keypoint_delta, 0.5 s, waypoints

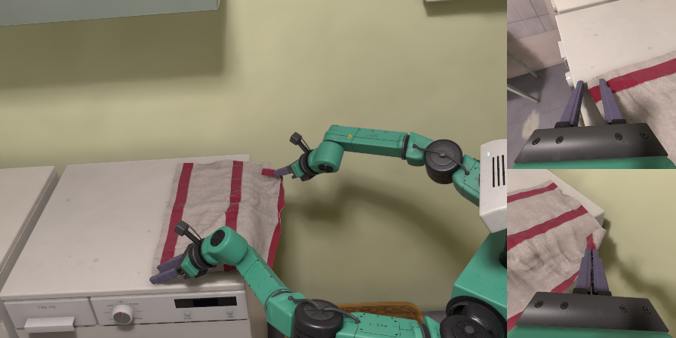R 0 934 1360, -58 56 59, 71 0 70, 2. L -304 934 966, -79 56 24, 29 0 96, 30. Camera 1799, -5 56 83, 100 8 0

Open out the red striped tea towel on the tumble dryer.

R500500500503501503497500497 L500501500491500471509500528
